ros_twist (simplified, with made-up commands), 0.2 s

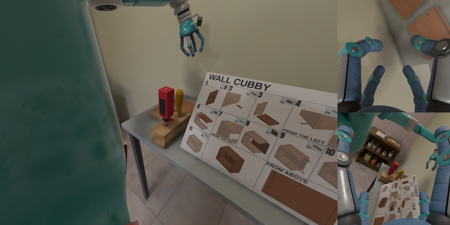R 342 -93 492, -40 91 -7, 90 37 -24, 126, tips 0 -73 123, 72 0 123, 0 72 123, -72 0 123. L 553 572 310, 36 -16 -92, -73 -67 -17, 54, tips 0 39 124, 29 0 124, 0 -29 124, -29 0 124. Base. Head 60 33. Camera 121 77 375, 43 73 -54, 86 -51 0

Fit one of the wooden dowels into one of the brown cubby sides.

right_twist: {linear: {x: 0.000, y: 0.000, z: 0.000}, angular: {x: 0.00, y: 0.00, z: 0.00}}
right_gripper: {position: 0.126}
right_thumb: {thumb_x: 0.000, thumb_y: 0.000, thumb_z: 0.000}
right_index: {index_x: 0.000, index_y: 0.000, index_z: 0.000}
right_middle: {middle_x: 0.000, middle_y: 0.000, middle_z: 0.000}
right_ring: {ring_x: 0.000, ring_y: 0.000, ring_z: 0.000}
left_twist: {linear: {x: -0.009, y: 0.042, z: -0.127}, angular: {x: 0.19, y: 0.15, z: -0.68}}
left_gripper: {position: 0.032}
left_thumb: {thumb_x: 0.000, thumb_y: -0.040, thumb_z: -0.002}
left_index: {index_x: -0.017, index_y: 0.000, index_z: 0.000}
left_middle: {middle_x: 0.000, middle_y: 0.017, middle_z: 0.000}
left_ring: {ring_x: 0.017, ring_y: 0.000, ring_z: 0.000}
cmd_vel: {linear: {x: 0.000, y: 0.000}, angular: {z: 0.00}}
head: {pan: 0.00, tilt: 0.00}
